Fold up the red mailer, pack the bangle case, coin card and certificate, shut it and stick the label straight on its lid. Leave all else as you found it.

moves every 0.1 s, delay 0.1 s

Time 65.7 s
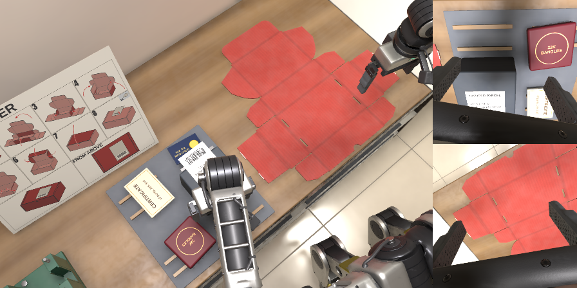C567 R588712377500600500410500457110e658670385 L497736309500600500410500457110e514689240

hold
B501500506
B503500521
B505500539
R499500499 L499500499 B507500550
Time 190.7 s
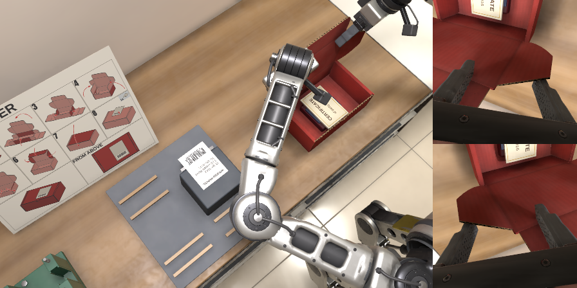C567 R574724414460592497434469432068e659708407 L536724382512592538420531449069e511695295

R492500493496499506492 L507500506505501495491e498502496
R493500494496498506500 L507500505505502495500e498502496
R493500494496498506493 L507500505505502495493e498505497
R494500494496498507500 L506500504505501495500e497508495
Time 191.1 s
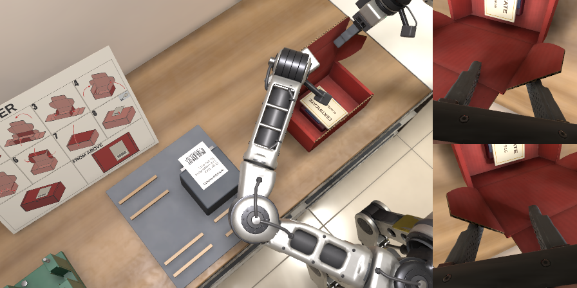C567 R572724412454588491437460433056e659710407 L538724384518588544422540452055e511696294

R495500494495498508496 L507499503506501494496
R496500493494497509500 L508499503508503492500
R495499492494495513500 L509498504511505491500
R494498492494492517500 L509498504514507490500
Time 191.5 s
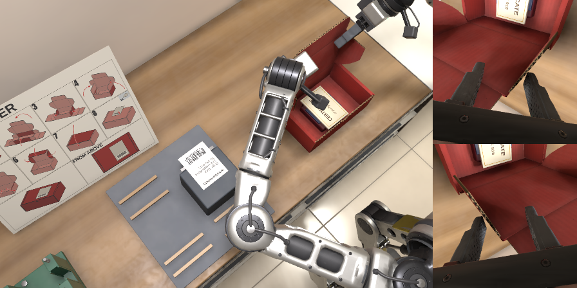C567 R570723410444581484445449434053e662714407 L540724385527582551424551459053e509700291

R496499493495493514500 L508499503513507491500
R495500493497496508500
hold
R494501494
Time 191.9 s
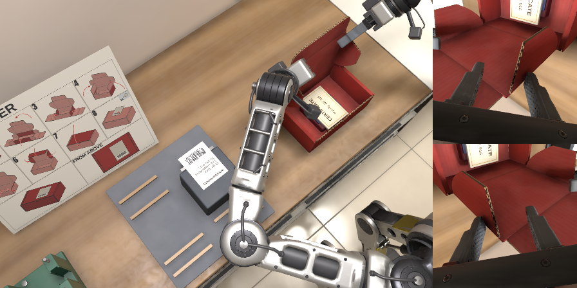C567 R571723410434572477456439434054e667719406 L541723385536572559426561470054e507706286

hold
hold
R499503487503496505500e510504499 L513502498507503502500
R504504481509495509500 L518504491511505507500
R507506477512495511500 L520506488513505509500
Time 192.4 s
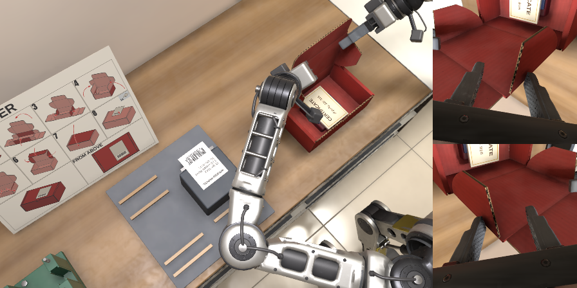C567 R572723408432571480459442430054e669720406 L542723383533571562423558474054e507706284

R506508478512495511500 L520508489514505509500
R506510478513495511500 L520510489514504510500
R506512478513495512500 L519513489515504511500
R505515479513495512500 L519515489515505510500
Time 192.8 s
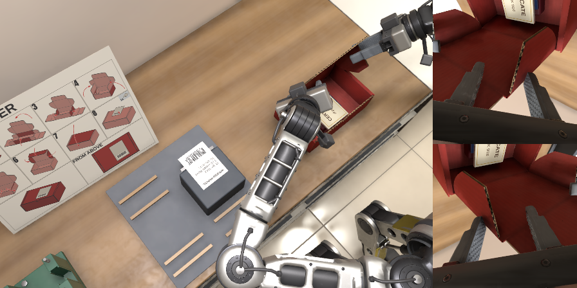C567 R577725401423563493469454417054e682724404 L548725377522563574412546486054e505708274

R504516480514495511500 L518516490514505510500
R503518481514495511500 L517518492513505511500
R503519482514495511500 L516520493513504511500
R502521483514495511500 L516521494513504511500
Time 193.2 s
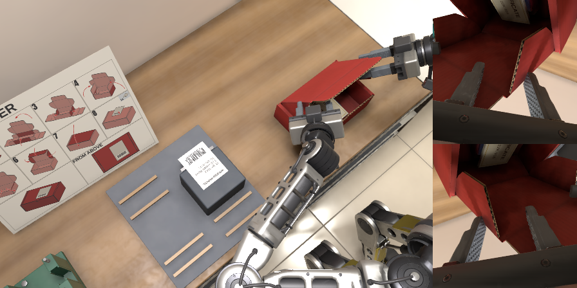C567 R583732395413548506478473406054e699729397 L553732370511549587404527497054e505715265

R501520484514496511500 L515521494514505511500
R501521484516496512500 L515522494515505513500
R501522485517495512500 L514523495515504513500e507529491
R500517488512495509500 L511518497512504510500
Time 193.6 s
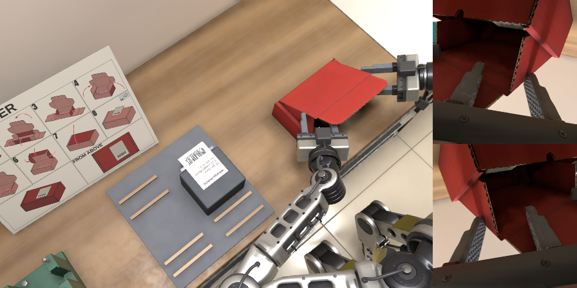C567 R585740392407533515481492402055e706733392 L556739367504534594400508501054e507723260

R500509492507496506496 L507511498507504505496
R505504498 L500505495503505502500
R512500504500497501500 L493502490501506499481
R519497510497498499483 L487498484501511494500
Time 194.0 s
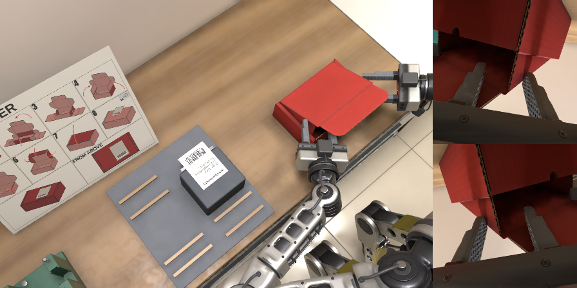C567 R588743391404525514485499401051e712736386 L556743364505525597400501506037e509728255

R525494510495498499500 L486495480502518489500
R526493508494499499500 L486493479502520488500
R516496505 L491494486502513492500
R505499502e504497496 L497497496501505497500
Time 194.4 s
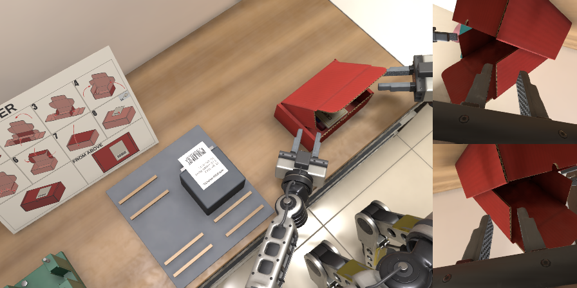C567 R598741395404527511487492401034e721718384 L550741356531520593405514529033e511717239

Re500509497
Re499511497
Re500513496
Re500515495
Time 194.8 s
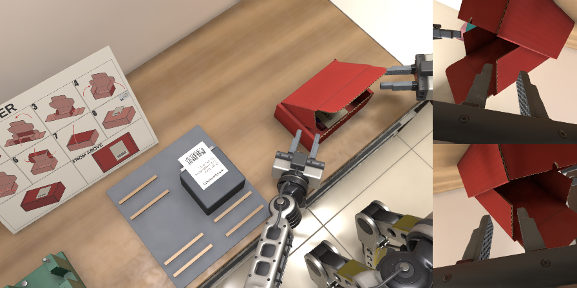C567 R598741395404527510487492401034e723719383 L550741356534519592406516531033e511715238

R500500500e500517494
Re499521493
Re499525491
Re496528490
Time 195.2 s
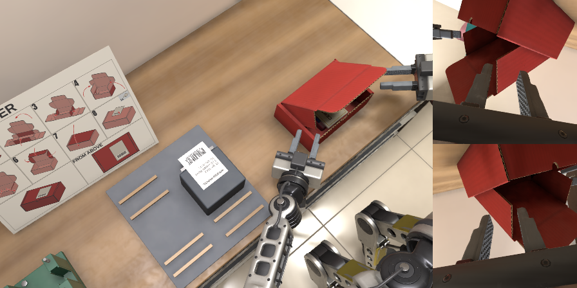C567 R598741395404527510487492401034e722730379 L550741356534519592406515531033e511715238

Re494531488 L500499500500500500493
R502500500497499500500e497517492 L499499499499502497500
R505498501492497500500e504492500 L497499497497504494500
R506497502490496500500e507479505 L494499496495504492495
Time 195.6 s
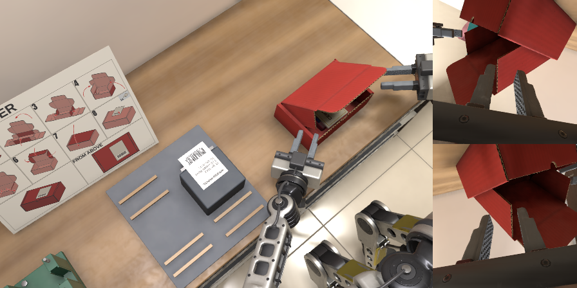C567 R599740395404528507489486402034e722735376 L549741355537519591408520533026e511712238

R507497501485494499500e502494502 L492499497493503489500
R507497500478491499500e493516498 L490500499489502486500e499488502
R506496498472487500500 L488500503485500484494
R506495496467485500500 L486501507482497483500
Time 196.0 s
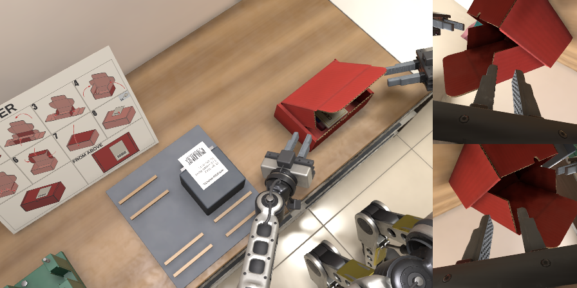C567 R602739395405529489499462408034e721736377 L546740355544524587414540532015e511708238

R506495495464484499503 L484501510480496482495
R506495495463484498500 L483501511479495483500
R505494496463485496500 L483501513478495484497
R504493497464487494500 L484501516479497485500
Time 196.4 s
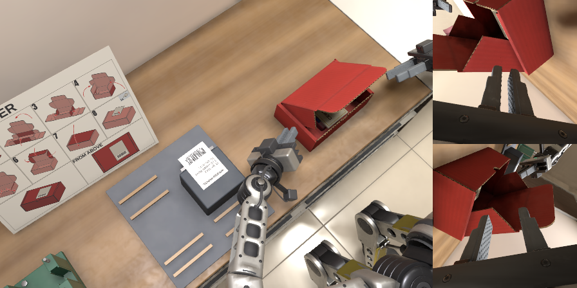C567 R605736393414513451516415449037e711745381 L538741359547539579429570507005e508696248

R503493498467489492504 L483502518481499488495
R503493498471491489500 L483502518483501491500
R501491499473494487505 L483505524485504493500
R497487502476497485500 L481510534486506495500
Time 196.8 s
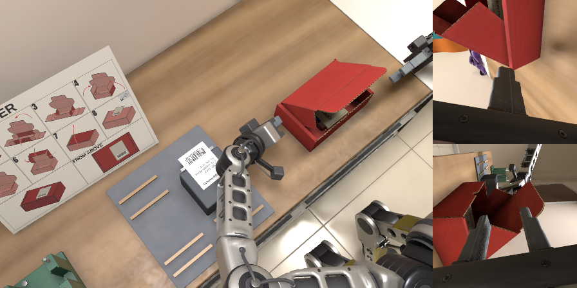C567 R606733393422501437507401490046e706746384 L531742366554550568440579490000e507689259

R494484504477499482505 L482515541488507496500
R492481505476500480500e493494509 L489518540491506496500
R491481505476501480500e491496509 L500520535494504497500
R489483505477501481500 L513519528
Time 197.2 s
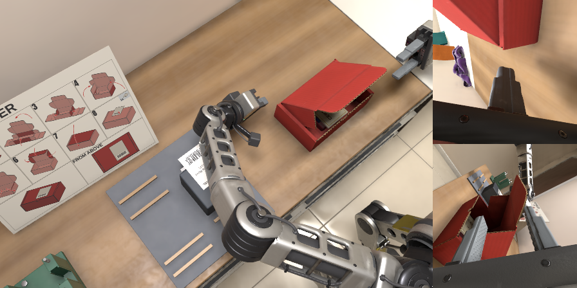C567 R603726394423500436479406526051e703743388 L525749383564556553444581482000e509691287

R488485504478501482500 L525518522
R488487503479500483500 L533518521
R488490503482500486500 L534517519
R493495502489500493500e493501503 L520509511
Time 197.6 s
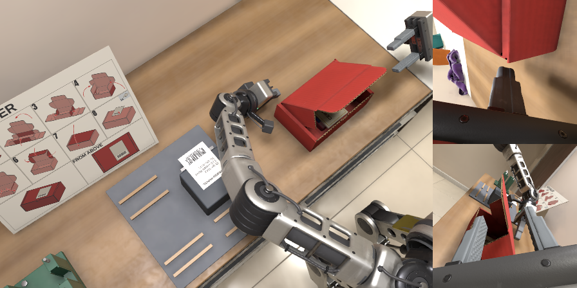C567 R597719396423501436454430555051e698738394 L539758395565556552445581482000e514697301

R498498500e498503499 L505502502
R500500499500501500500e500501499
L499500500
hold
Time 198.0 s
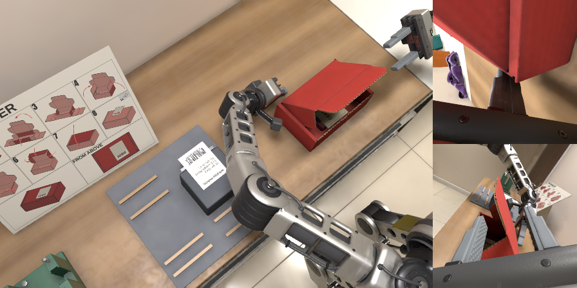C567 R597719396423500437453433557051e698739393 L540758395564556552445581482000e514697302

R498501497501499500497
R489505488503498502500
R482508480504498503487
R481506481502498502500
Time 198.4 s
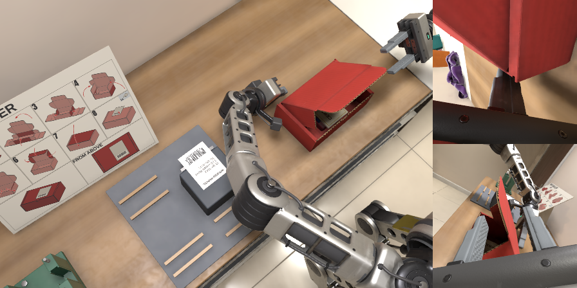C567 R594720392424500435453430555036e696740393 L540758395564556552445581482000e514697302

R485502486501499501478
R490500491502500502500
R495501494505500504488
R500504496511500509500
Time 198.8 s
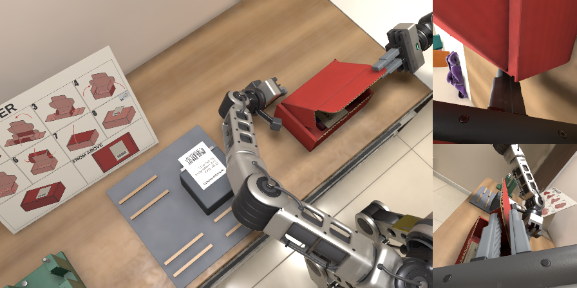C567 R588721387425500434455427552003e692743394 L540758395564556552445581482000e514697302

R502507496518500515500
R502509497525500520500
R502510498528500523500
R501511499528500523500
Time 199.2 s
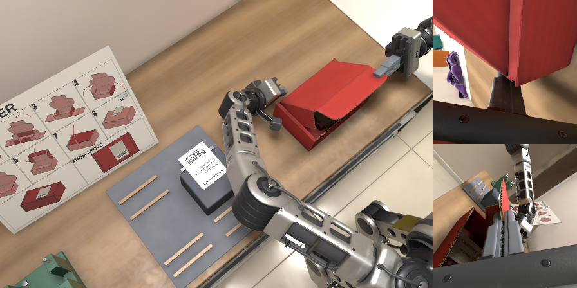C567 R589724385425500434477407527002e691748391 L540758395564556552445581482000e514697302

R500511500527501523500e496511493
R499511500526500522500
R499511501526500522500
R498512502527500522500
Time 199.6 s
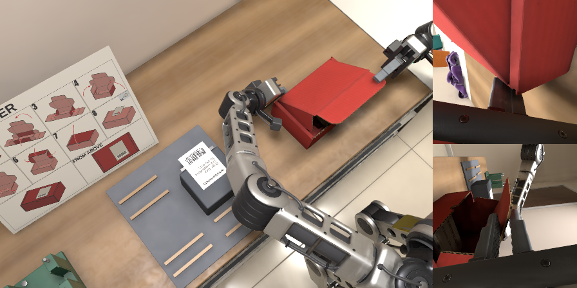C567 R589729385425500434511401487011e689753387 L540758395564556552445581482000e514697302

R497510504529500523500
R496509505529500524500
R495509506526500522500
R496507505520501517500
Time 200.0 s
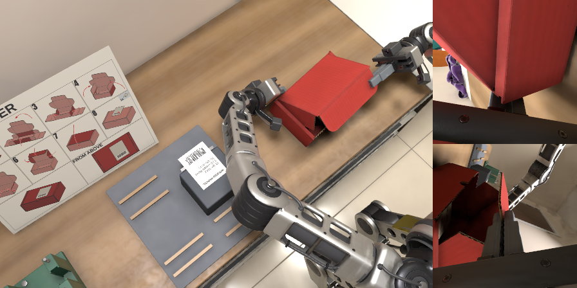C567 R587734387425500434543424451002e684759384 L540758395564556553444581482000e514697302

R498504503511501509510
R501499500499500498505
R503495497488500488500
R506491496478500480505
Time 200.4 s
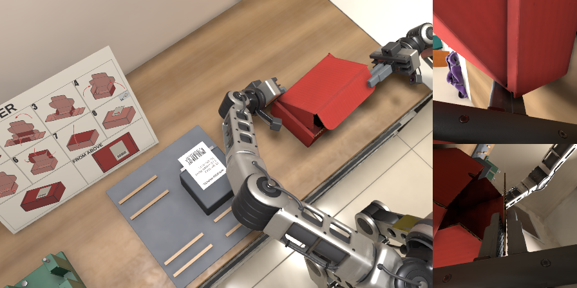C567 R587735388425499434548431446007e681761382 L540758395564556552445581482000e514697302

R511490499472500476512e519485508
R519489508472499476500 L500500500
R524489514474499478506
R518488513476503480500
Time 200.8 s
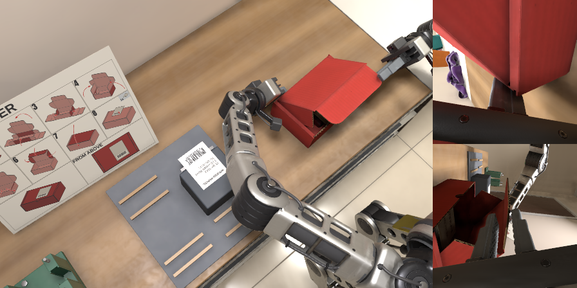C567 R593730389425500434518404479026e689755386 L540758395564556552445581482000e514697302

R508488509478507481507
R501487506479510479500
R498486504479512476509
R496485504479514474500
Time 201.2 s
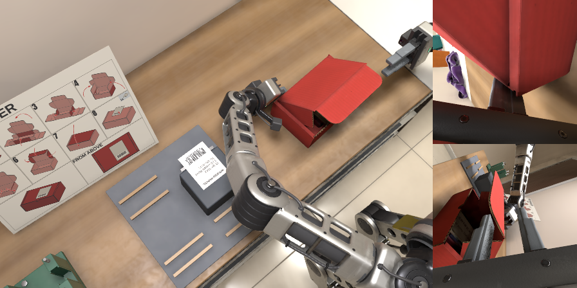C567 R596725393418505443486402512041e698747388 L540758395564556552445581482000e514697302

R496486504480516471508
R496487504481516469500
R497488504481516469508
R498489504483516471500
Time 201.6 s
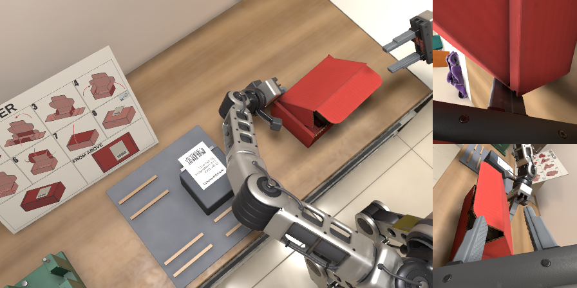C567 R595718395414529458452425545057e705731393 L540758395564556552445581482000e514697302

R498491502486514473508
R498493501488511476500
R497496499491509479506
R495499496495506484500
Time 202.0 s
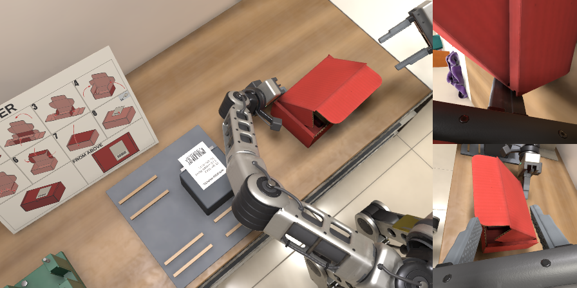C567 R594715396423555466440458568071e699720400 L540758395564556552445581482000e514697302

R490500491499504488500 L501500500
R480502483502503490500
R469503474504503490500 L502501501500499500500
R460503466507504491500 L503501501
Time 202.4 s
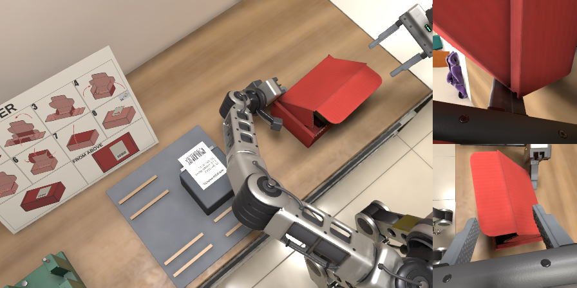C567 R587715390433568470437470572071e688716404 L540758396564556553444581481000e514697302

R454504461509504492500 L503501501500499500500
R449504458511504493500e434475503 L503501501500499500500
R454504462511504494500 L503502501500499500500
R474502478 L502501500
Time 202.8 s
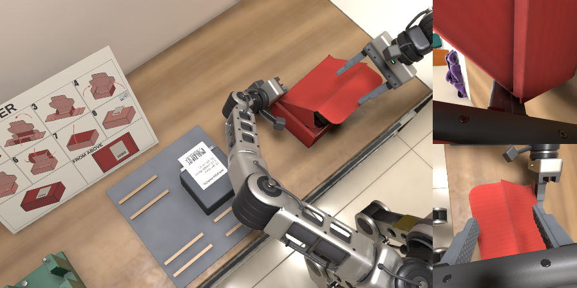C567 R567717372441579485438467571071e662708407 L542759396563556554445581480000e514697302

hold
hold
R501500501500500500500
hold
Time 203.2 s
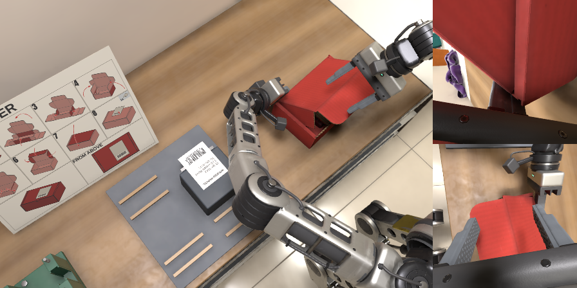C567 R563718369442580488438466571071e653704406 L542759396563556554445581480000e514697302

L500500500
R500502500 L500500500500499500500
R499507499501499499500 L501500501500498500500
R499512499501498499500 L502500502500497500500
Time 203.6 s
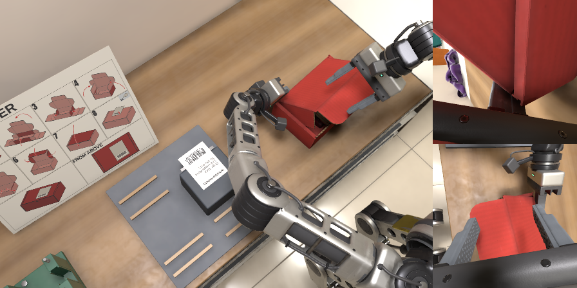C567 R563718369442581489438466571071e652704406 L542759396563556554445581480000e514697302

R499513500501497499500 L502500503500497500500
R499513500501498499500 L501500502500498500500
R499513499 L501500501500499500500
R500513499 L500500500500499500500
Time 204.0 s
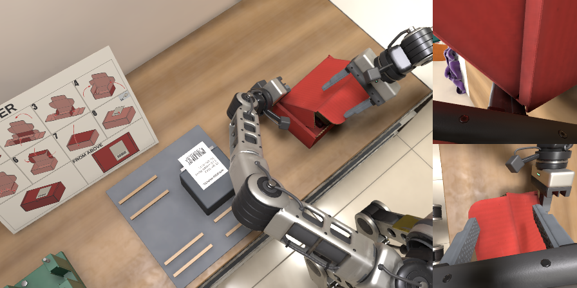C567 R562724369444582488435465568071e652707406 L543759397561556557446581478000e514696301

R500513501
R500514501
R499514502
R498513503
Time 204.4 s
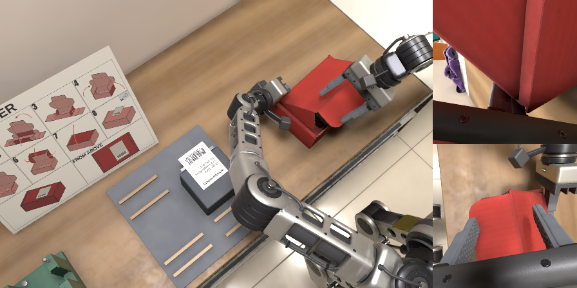C567 R562730369444582488435465568071e653711406 L543759397560556557446581477000e514696301

R497513504
R496512505
R495512506
R494511507
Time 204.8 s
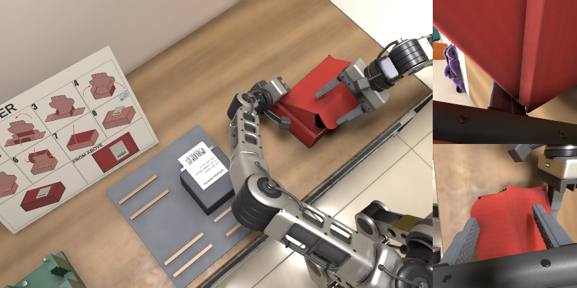C567 R561735370444582488435466568071e653713406 L543759397560556557446581477000e514696301

R493510508
R492508509501500500500
R491507510
R491506510
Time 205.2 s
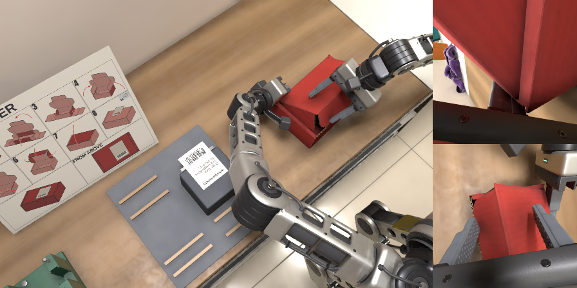C567 R558739373444582488435466568072e653715405 L543759397560556557446581477000e514696301

R494508507
R497510503
R499510501
R500511500500500500500
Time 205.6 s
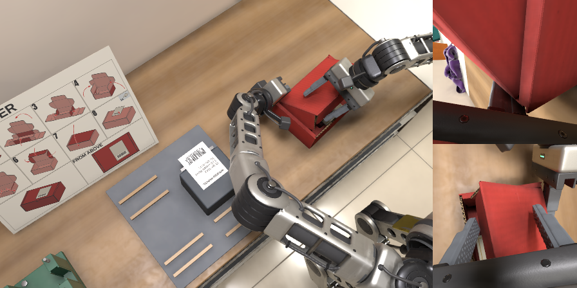C567 R556743375444582488435466568071e652718405 L543759397560556557446581477000e514696301

R500510500498500498500
R500508500495500495500e495498499
R500509499490500491500
R501507498489500489500
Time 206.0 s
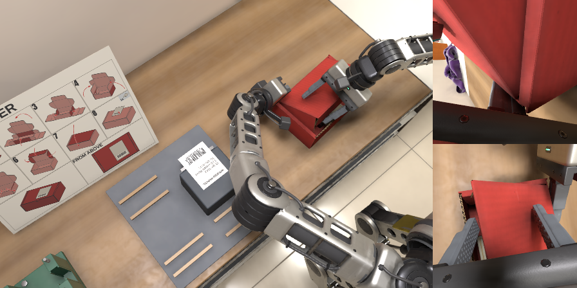C567 R556745375448584484434472570073e652718405 L543759397560556557446581477000e514696301

R503505496492500492500 L500500501
R504505495496500496509
R505505494497500497500 L499500501
R504504496496500496505 L497500501
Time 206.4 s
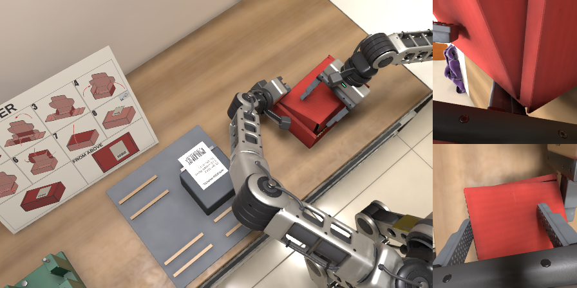C567 R557747374455586477432484571084e649718404 L543759397560556557446581478000e514696301

R503504496494500494500 L496500500
R503506496492500492500 L494499498
R503507496492499492500 L487496495
R502507497492499492500 L481492491
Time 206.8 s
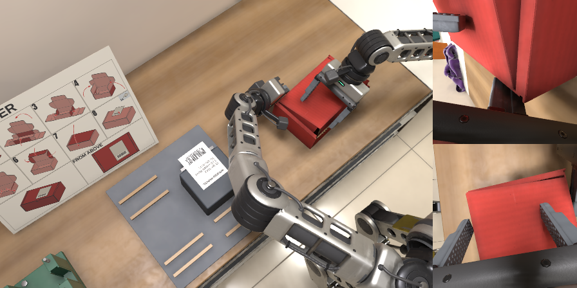C567 R558748373462587470431495572089e648718404 L541759397560556557446581478000e514696301

R502506497494500494500 L478488486
R501505497496500496500 L476484481500499499510
R501505497497500497500 L476480476499497497508
R501505497 L476477471499495494503
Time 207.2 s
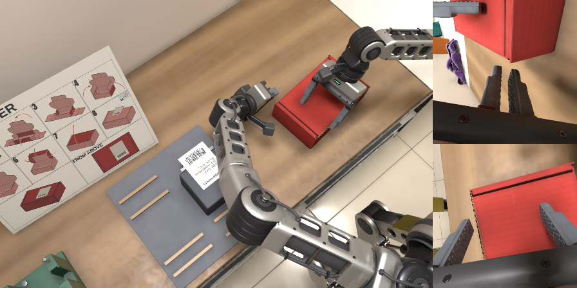C567 R558749373467587464431504572089e646719403 L531753389560555558447582477009e511694294

L477473467499494492500
R501504497 L481474469499494493507
L490485482499496496500
L497496495
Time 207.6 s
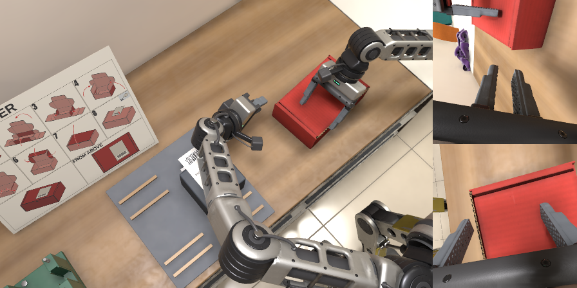C567 R558750373467587464431504573089e646720403 L522741376559550563458586471020e507689276

R501504498498499498500
hold
hold
R503494499 L496494517509492508508
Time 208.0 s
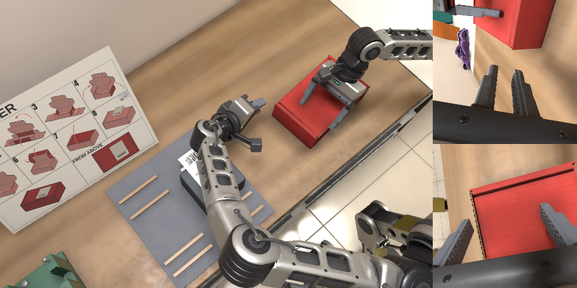C567 R558750373467587463431505572089e646720403 L522741376560550563458586471020e507689276

R506485502 L490487532517485517515
R509479506 L486484532518482521500
R512480511500500500474 L483487527515481522500
R516484520500500502500 L478488521512480523500
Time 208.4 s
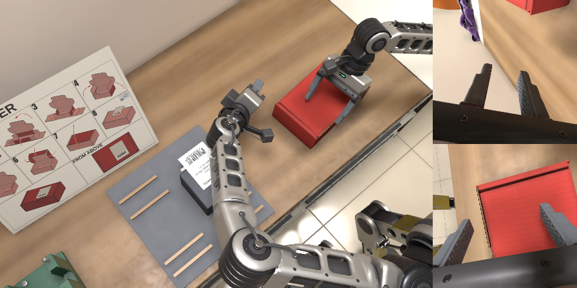C567 R561743375469587463431506572089e647717403 L517737387532546583443579478035e508687274

R519485528499499506460 L474490516508480525500
R522488534499499507477 L473492510503479525500e513471516
R524491536499499507476 L473495505499479524500e516471520
R523495534498500506500 L470501497493479524500e519472524
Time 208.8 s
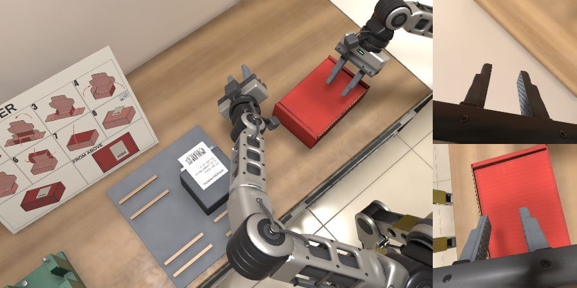C567 R570737388462584462430501571026e657716406 L506733393489542590426557464035e511678278

R521497530497500505487 L470502493489479524500e518479524
R518498525497500503500 L472504488486479523500e515487523
R515499521497500502497 L474505483484480521500e513492523
R512500517497500502500 L477506480481481519500e513495523
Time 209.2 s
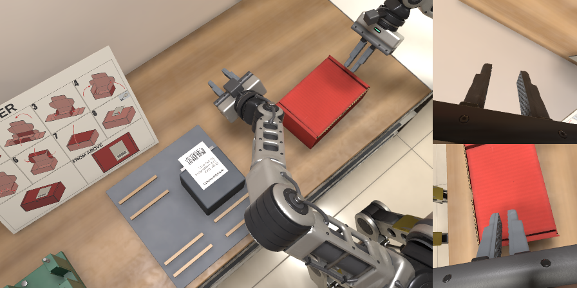C567 R579736401456579458430499571004e667718407 L493734389447545572428521434035e518670288

R509500514498500502495 L481508479478482517500e510501523
R506500509499500502500 L484508479476483514500e505509521
R504500506499500501500 L487508478474483511500e502515520
L492508477472484508500e501519521
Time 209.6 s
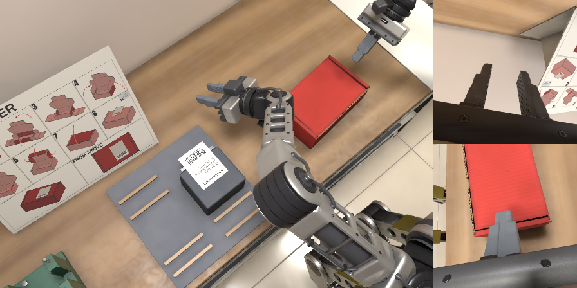C567 R583736406454577455430499571000e671719407 L485737378419549533451474417035e522672299

L496507478472485507500e501521520
L499506477471486504500e501524520
L504505477469486502500e503524520
L509501479468487499500e510518524
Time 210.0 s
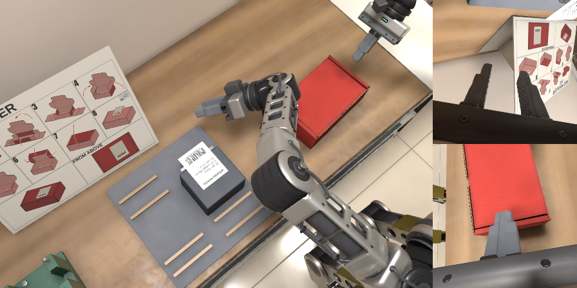C567 R583736407454577455430500571000e671719407 L484739369413550497468440426035e522679306

L513498481468487496500
L517496483466487494500
L519495484466487493500
L516495488474490494500
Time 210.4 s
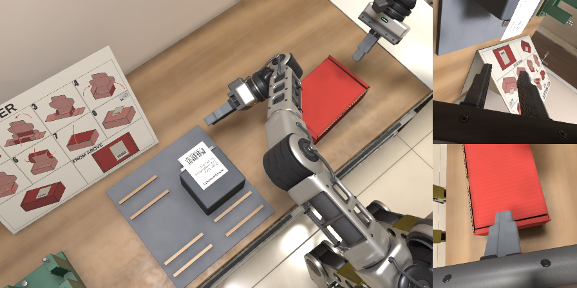C567 R583736406454577455430500571000e671718407 L492738360424542451473411464035e531688320

L510499492484494496493
L499515491492497498500
L490528490
L491522493e496509499
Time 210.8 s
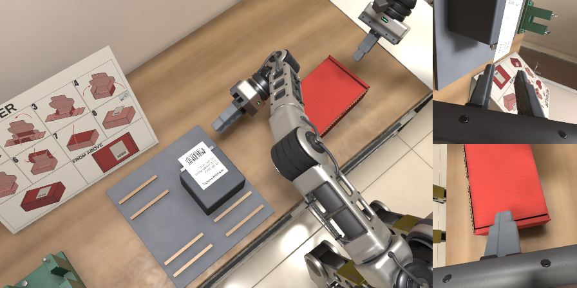C567 R583736406454577455430500571000e671718407 L493742357429537441471407476028e533692323

hold
L500500501
hold
L498501499
